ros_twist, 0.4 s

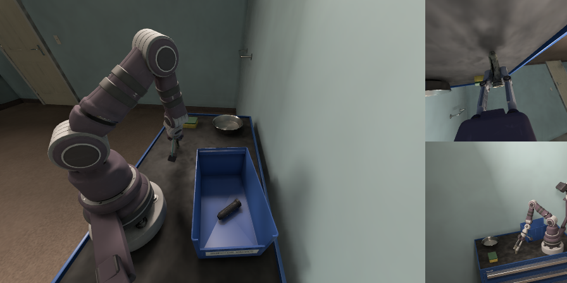R 224 177 53, 24 63 -74, -94 35 0, 17. Camera 54 -273 399, 49 61 -62, 78 -62 0

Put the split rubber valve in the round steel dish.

twist: {linear: {x: 0.012, y: 0.000, z: 0.055}, angular: {x: -0.02, y: -0.09, z: 0.04}}
gripper: {position: 0.000}
